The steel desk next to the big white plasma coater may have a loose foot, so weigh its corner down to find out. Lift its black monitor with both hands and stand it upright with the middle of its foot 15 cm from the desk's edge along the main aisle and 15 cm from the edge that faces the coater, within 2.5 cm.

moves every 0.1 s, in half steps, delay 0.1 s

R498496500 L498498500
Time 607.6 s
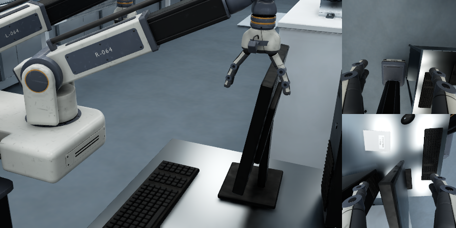C524 R554600517500600500409500541126t500425646i512574647m488574647e530548520 L458616671500600500591500459126t500575645i512426647m488426647e439562654

Rt500498499i500503499m500503499
Rt500490494i500510495m500510495
R496498499t500481487i500520488m500520488
Rt500477483i500524484m500524484
Rt500482485i500520486m500520486
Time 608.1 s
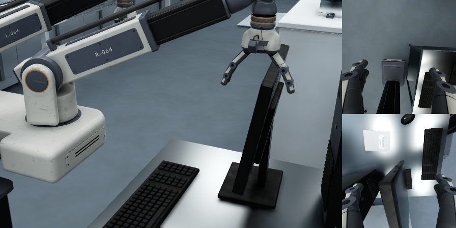C524 R554600517500600500409500541126t500412637i512587640m488587640e531548520 L458616671500600500591500459126t500575645i512426647m488426647e440562654

hold
hold
hold
R497494504498500498500t500500501i500499500m500499500
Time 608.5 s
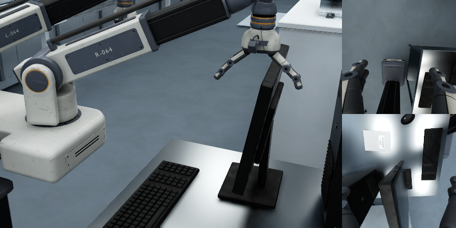C524 R554600517500600500409500541126t500399626i512602629m488602629e530548520 L458616671500600500591500459126t500575645i512426647m488426647e440562654

R492478519491502492500t500501501i500499501m500499501
R484458539483502484500t500508506i500494505m500494505
R466442566476504477500t500501501i500499501m500499501
R449438589475506474500t500508505i500492505m500492505
